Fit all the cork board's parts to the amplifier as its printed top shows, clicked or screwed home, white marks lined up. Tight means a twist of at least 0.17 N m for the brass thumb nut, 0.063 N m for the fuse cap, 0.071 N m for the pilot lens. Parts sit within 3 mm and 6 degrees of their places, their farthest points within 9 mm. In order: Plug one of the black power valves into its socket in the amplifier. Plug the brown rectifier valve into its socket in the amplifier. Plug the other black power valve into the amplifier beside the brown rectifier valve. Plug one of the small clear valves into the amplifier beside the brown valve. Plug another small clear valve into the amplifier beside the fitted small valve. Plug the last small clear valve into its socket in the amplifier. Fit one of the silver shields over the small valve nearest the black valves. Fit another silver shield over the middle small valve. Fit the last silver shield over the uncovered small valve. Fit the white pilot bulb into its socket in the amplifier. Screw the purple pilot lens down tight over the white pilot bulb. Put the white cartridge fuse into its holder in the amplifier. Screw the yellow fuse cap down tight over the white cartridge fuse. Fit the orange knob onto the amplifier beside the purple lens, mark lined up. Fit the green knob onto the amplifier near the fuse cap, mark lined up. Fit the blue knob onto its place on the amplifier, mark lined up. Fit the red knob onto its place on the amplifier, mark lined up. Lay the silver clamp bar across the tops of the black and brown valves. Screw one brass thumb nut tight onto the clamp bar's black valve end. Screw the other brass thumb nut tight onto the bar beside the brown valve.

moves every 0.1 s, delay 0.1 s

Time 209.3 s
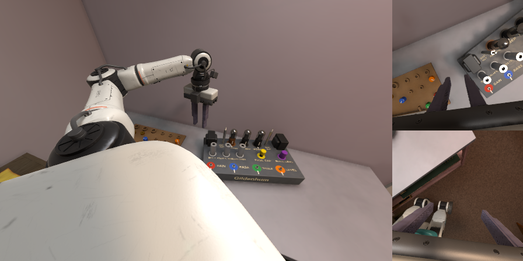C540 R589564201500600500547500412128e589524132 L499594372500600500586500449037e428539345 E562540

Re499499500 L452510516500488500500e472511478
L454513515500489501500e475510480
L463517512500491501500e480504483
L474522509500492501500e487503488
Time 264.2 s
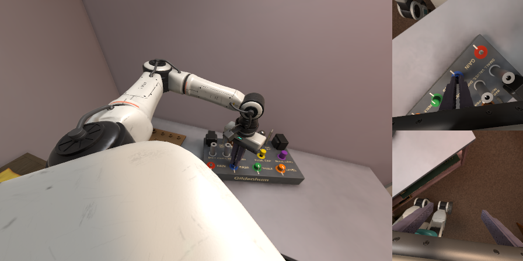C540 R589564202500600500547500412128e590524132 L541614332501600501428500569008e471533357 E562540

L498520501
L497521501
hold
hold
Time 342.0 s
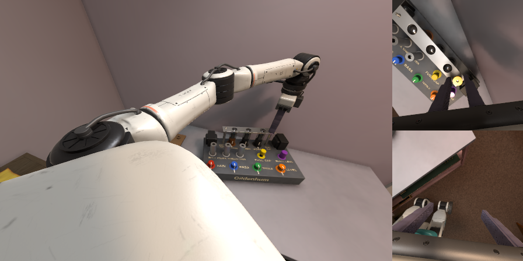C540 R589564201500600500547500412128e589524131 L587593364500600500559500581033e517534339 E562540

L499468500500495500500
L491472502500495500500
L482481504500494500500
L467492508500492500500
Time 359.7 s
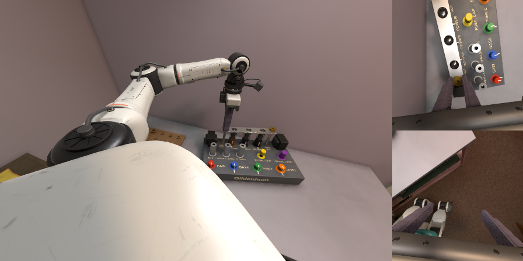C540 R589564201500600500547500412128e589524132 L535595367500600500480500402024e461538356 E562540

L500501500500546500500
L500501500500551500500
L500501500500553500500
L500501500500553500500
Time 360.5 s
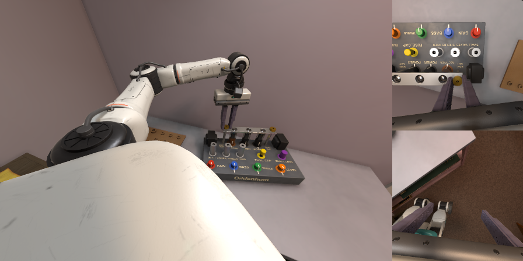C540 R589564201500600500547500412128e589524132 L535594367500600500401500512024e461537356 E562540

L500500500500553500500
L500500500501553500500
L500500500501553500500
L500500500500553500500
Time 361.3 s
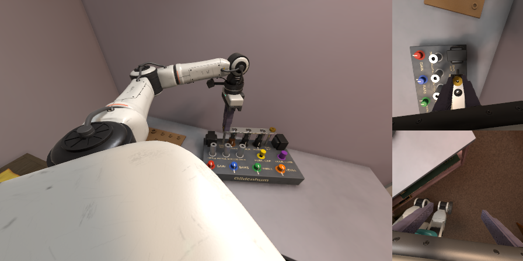C540 R589564201500600500547500412128e589524131 L535595367500600500515500599024e461538356 E562540

L500500500501553500500
L500500500501553500500
Re500501500 L500500500500553500500e500497500
L500500500500553500500
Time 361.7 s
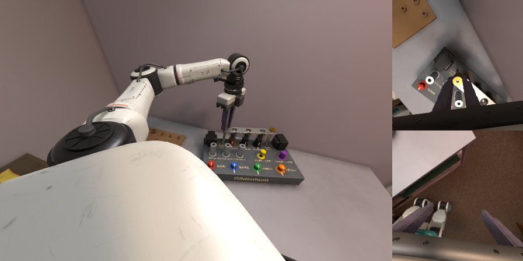C540 R589564201500600500547500412128e589524131 L535595367500600500582500557024e461538356 E562540

L500500500500552500500
L500500500500552500500
L500500500501553500500
L500500500501553500500
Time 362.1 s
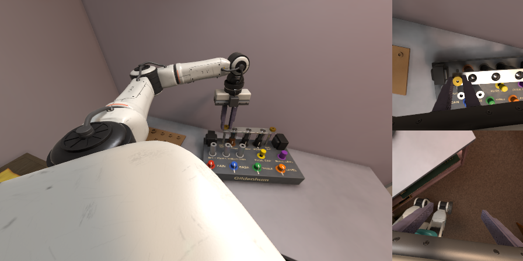C540 R589564201500600500547500412128e589524132 L535595367500600500598500482024e461538356 E562540

L500500500500553500500
L500500500500553500500
Re500500501 L500500500500549500510e500497500
L500500500500530500508
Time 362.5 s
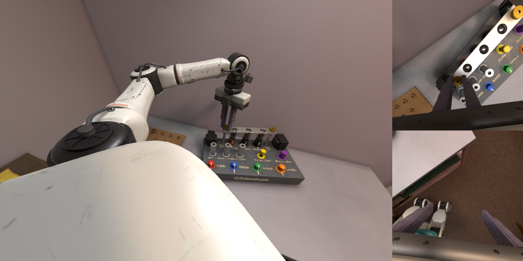C540 R589564201500600500547500412128e589524132 L535595367500600500555500417024e461538356 E562540

L500499500500510500500
L500499500500502500500
hold
hold
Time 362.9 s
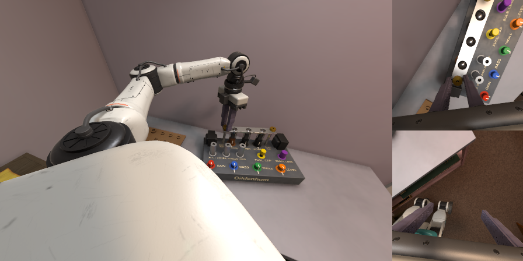C540 R589564201500600500547500412128e589524132 L535594367500600500539500408032e461537356 E562540

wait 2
L500500500500496500500
L500500500500477500500
L500500500500457500500
L500500500500448500500
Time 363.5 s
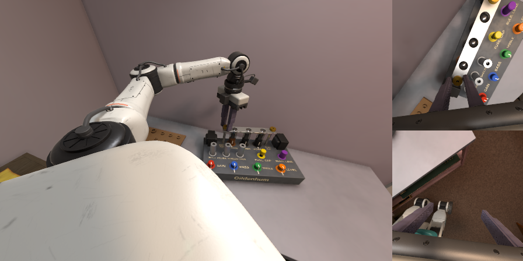C540 R589564201500600500547500412128e589524132 L535594367500600500560500420032e461537356 E562540

L500500500500447500500
L500501500500446500500
L500501500500446500500
L500500500499447500500e500498499
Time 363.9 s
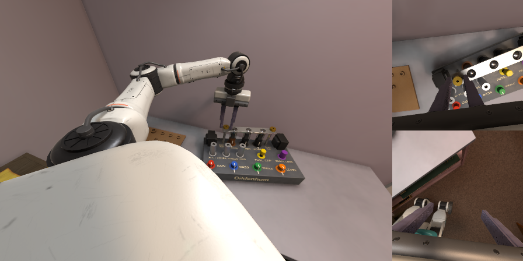C540 R589564201500600500547500412128e589524132 L535594367500600500599500489032e461538356 E562540

L500499500499447500500
L500500500500446500500
L500501500500446500500
L500500500500446500500
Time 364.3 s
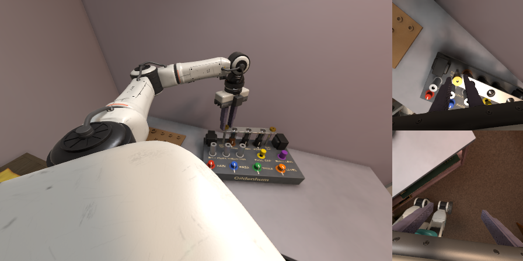C540 R589564201500600500547500412128e589524132 L535595367500600500576500565032e462538356 E562540

L500499500500446500500e499498499
L500500500500447500500
L500500500500447500500
L500500500500446500500
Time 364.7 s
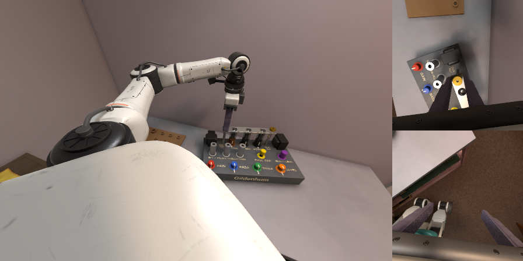C540 R589564201500600500547500412128e589524132 L535595367500600500505500600032e462537356 E562540

L500500500500446500500
L500500500500447500500
L500500500500447500500e500497499
L500500500500446500500
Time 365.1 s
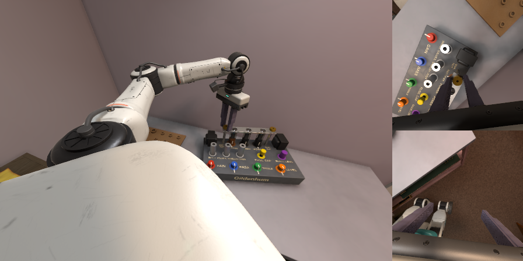C540 R589564201500600500547500412128e589524132 L535594367500600500438500579032e462538356 E562540

L500500500500446500500
L500501500500446500500
L500500500500446500500
L500499500500447500500
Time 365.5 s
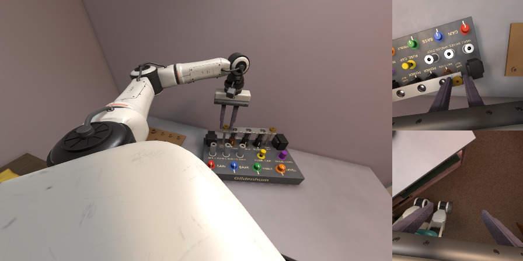C540 R589564201500600500547500412128e589524131 L535595367500600500400500498032e461538356 E562540

L500500500500447500500e500498499
L500500500500446500500
L500500500500446500500
L500500500500446500500
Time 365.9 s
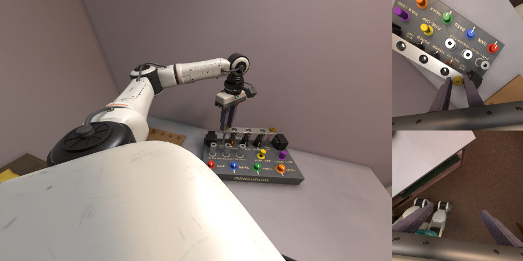C540 R589564201500600500547500412128e589524131 L535595367500600500426500433032e461538356 E562540

L500500500500450500468
L500500500499468500500
L500500500499486500500
hold
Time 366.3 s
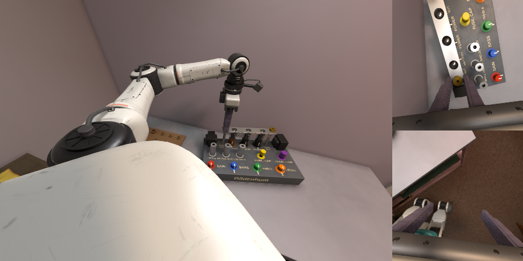C540 R589564201500600500547500412128e589524131 L535595367500600500486500401032e461538356 E562540

hold
hold
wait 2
L500501500501507500500
L500501500501518500500
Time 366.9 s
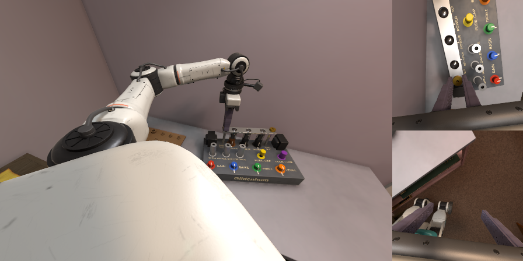C540 R589564201500600500547500412128e589524131 L535595367500600500487500401024e461538356 E562540

Re500501500 L500501500500533500500e500497500
L500501500500546500500
L500501500500551500500
L500501500500552500500
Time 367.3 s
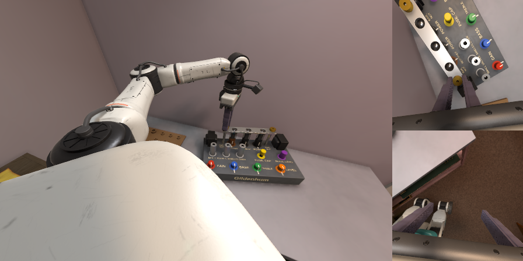C540 R589564201500600500547500412128e589524132 L535595367500600500437500423024e461537356 E562540

L500501500501553500500
L500501500501553500500
L500501500500553500500
L500501500500553500500e500498499
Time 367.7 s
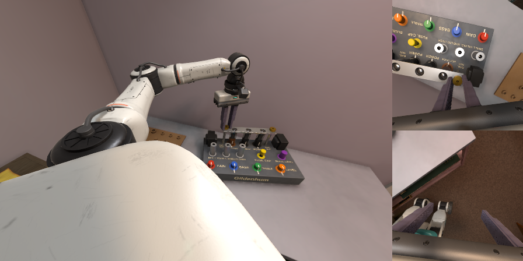C540 R589564201500600500547500412128e589524132 L535595367500600500400500492024e461538356 E562540

L500501500500553500500
L500501500500552500500
L500501500500552500500
L500501500500553500500
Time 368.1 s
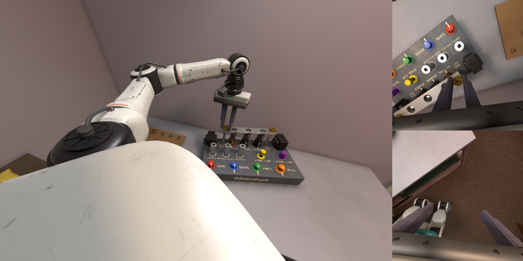C540 R589564201500600500547500412128e589524131 L535595367500600500419500558024e461538356 E562540

L500501500500553500500
L500501500500553500500
Re500501500 L500501500500553500500e500497500
L500501500500552500500
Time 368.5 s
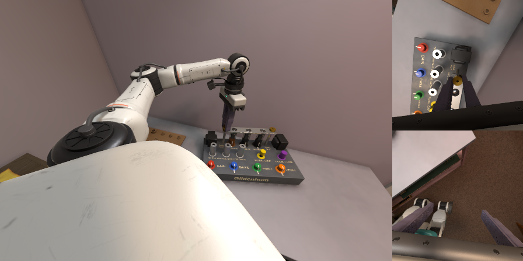C540 R589564201500600500547500412128e589524131 L535595367500600500485500599024e461538356 E562540

L500501500500552500500
L500501500500553500500
L500501500500553500500
L500501500500553500500
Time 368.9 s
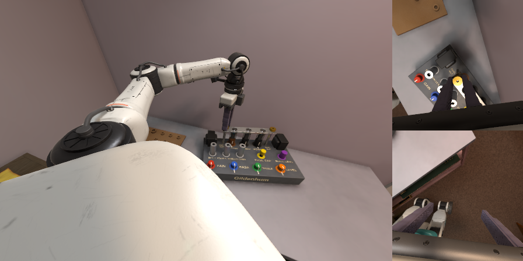C540 R589564201500600500547500412128e589524132 L535595367500600500569500573024e462538356 E562540

L500501500500553500500
L500501500500553500500
Re500500501 L500501500500552500500e499497500
L500501500500552500500
